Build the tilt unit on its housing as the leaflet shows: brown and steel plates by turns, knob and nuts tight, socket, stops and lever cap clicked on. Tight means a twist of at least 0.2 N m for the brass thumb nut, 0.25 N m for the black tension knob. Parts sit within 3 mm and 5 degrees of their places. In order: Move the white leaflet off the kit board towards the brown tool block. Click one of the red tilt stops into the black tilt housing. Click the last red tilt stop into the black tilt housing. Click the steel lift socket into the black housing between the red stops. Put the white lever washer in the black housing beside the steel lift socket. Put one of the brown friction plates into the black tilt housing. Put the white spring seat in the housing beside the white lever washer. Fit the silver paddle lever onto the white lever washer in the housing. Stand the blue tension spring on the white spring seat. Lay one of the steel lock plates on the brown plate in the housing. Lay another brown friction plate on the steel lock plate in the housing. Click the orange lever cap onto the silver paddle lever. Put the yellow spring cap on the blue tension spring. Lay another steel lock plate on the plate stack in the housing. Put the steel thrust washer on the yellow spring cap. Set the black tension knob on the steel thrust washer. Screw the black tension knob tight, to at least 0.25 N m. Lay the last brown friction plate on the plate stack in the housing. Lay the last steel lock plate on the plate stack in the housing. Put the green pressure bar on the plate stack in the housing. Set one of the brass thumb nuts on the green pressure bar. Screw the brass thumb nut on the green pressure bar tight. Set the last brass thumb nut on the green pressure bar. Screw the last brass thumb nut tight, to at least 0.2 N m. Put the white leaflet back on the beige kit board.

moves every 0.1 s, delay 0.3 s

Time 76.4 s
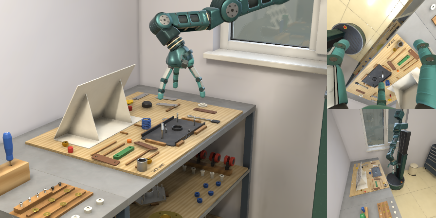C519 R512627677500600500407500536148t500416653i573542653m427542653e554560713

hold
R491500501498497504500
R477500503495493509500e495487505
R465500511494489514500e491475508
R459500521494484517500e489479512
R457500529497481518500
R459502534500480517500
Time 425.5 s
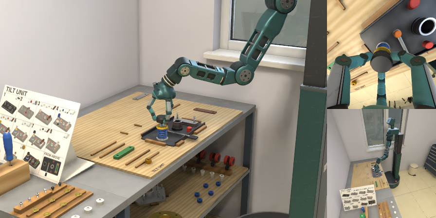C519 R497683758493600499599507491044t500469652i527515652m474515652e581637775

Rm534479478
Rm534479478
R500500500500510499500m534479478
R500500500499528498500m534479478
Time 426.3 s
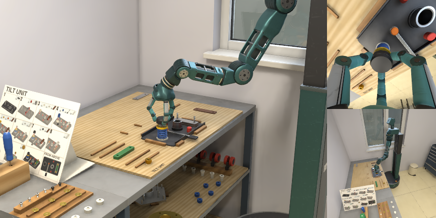C519 R497683758495600499591504459043t500470652i527515651m474515652e578635772

R500501500499546497500m534478478
R500500500499546497500m534478478
R500500500499546498500m534478478
R500501499499546498500m535478478
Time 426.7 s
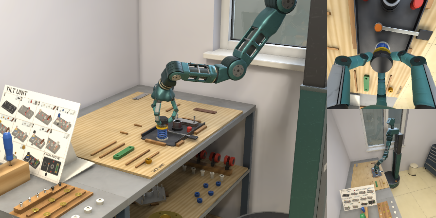C519 R497683758497600500546502411043t500470651i527515651m474515652e568627766

R501500500499536498500m534478478
R501500500498518498500m534479478
Rm535478478
Rm535478478
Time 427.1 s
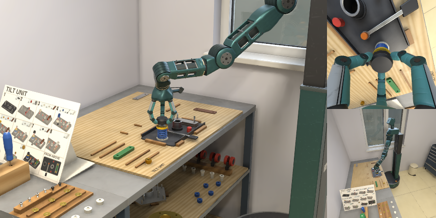C519 R497683758499600501485501401043t500470651i527515651m474515652e555612762

Rm535478478
Rt500515495i481489492m519488492
Rt500499500i499500500m501500500
R501501500499499500500i501500500m499500500
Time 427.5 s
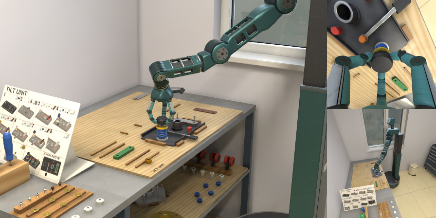C519 R497683758500600501481501402045t500469651i527516652m474515652e554610762

R501501500t500499500i501501500m499500500
R500501500500489500500t500499500m499500500
R500501500500471500500t500498500i502501500m499501500
R500500499499458500500t500491500i508505499m492505499
R500499500500453500500t500488500i510506499m490506499
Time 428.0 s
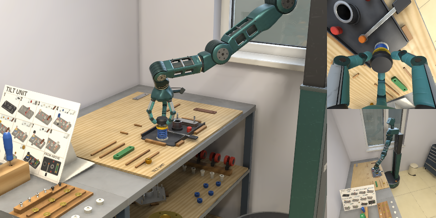C519 R497684758500600500492500400050t500467652i529517652m471517653e555612762

R500499500500452500500t500493501i507504500m493504500
R501500500500452500500
R500501501500452501500i500500501
R500501501500452501500
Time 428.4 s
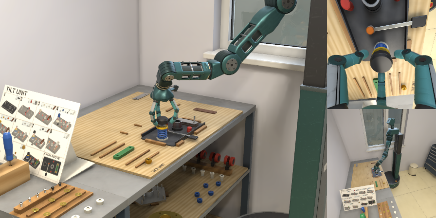C519 R497683758501600500549500413070t500456652i537522652m463521652e567625766

R500500501500452500500
R500499501500452500500
R500500501500463501500
R500500501499482501500
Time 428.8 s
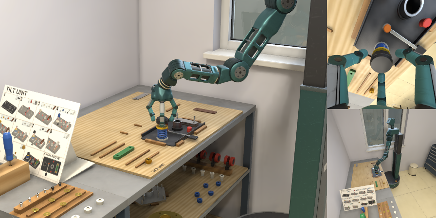C519 R497684758501600501594500465070t500457653i538522653m462522652e576633771

R500500501499495500500
hold
hold
R508501499
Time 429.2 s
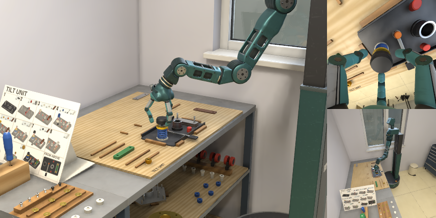C519 R497683758500600500600500499070t500457653i537522653m462522652e578635774

R514501501500501499500
R516501509
R514500517
R518501518t500504499
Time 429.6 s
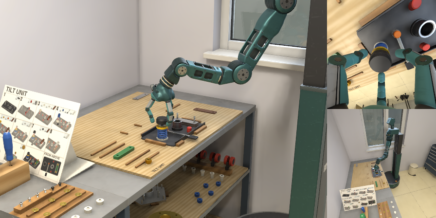C519 R500684758500600500600500498070t500456653i537522653m462522652e580636775

R523501513t500507499
R527501503t500508499
R527501491t500510499
R521501480t500510499
